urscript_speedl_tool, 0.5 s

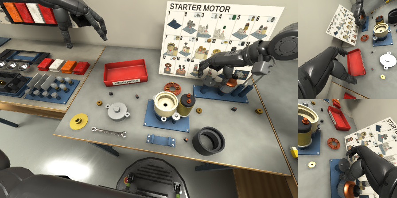R 238 357 325, -2 100 1, -74 -2 68, 68, tips 15 5 124, 23 88 125, 6 88 125, -10 40 66, -21 39 59. L -202 205 363, 1 100 0, -91 0 -42, 94, tips 15 8 124, 23 -101 126, 7 -102 126, -10 -41 66, -22 -39 60. Base. Camera 1269, -2 84 55, 100 2 0

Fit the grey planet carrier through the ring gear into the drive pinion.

speedl(in_tool([0.000, 0.001, 0.015, 0.00, 0.00, 0.00]), a=5) # right
rq_move(77) # right
set_thumb([0.000, 0.005, 0.000]) # right
set_index([0.000, -0.004, 0.000]) # right
set_middle([0.000, -0.005, 0.000]) # right
set_ring([0.000, 0.000, 0.000]) # right
set_little([0.000, 0.000, 0.000]) # right
speedl(in_tool([0.000, 0.000, 0.000, 0.00, 0.00, 0.00]), a=5) # left
rq_move(5) # left
set_thumb([0.000, 0.000, 0.000]) # left
set_index([0.000, 0.000, 0.000]) # left
set_middle([0.000, 0.000, 0.000]) # left
set_ring([0.000, 0.000, 0.000]) # left
set_little([0.000, 0.000, 0.000]) # left
set_base([0.000, 0.000, 0.000])
